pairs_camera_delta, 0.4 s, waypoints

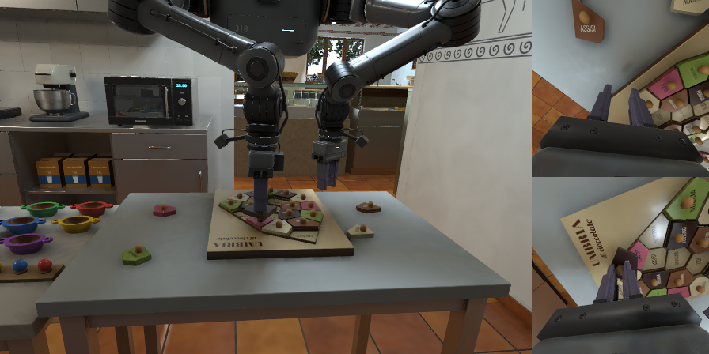R -11 57 712, -3 95 30, 3 -30 96, 14. L 170 18 915, -3 96 29, -72 18 -67, 33. Base. Camera 349, 3 -96 -29

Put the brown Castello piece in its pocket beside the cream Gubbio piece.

R: position x=+89 y=+15 z=-22 rotation rx=+0.0 ry=-10.8 rz=-3.4 grip=-4 | L: position x=+95 y=+13 z=-14 rotation rx=-0.1 ry=-0.1 rz=+0.0
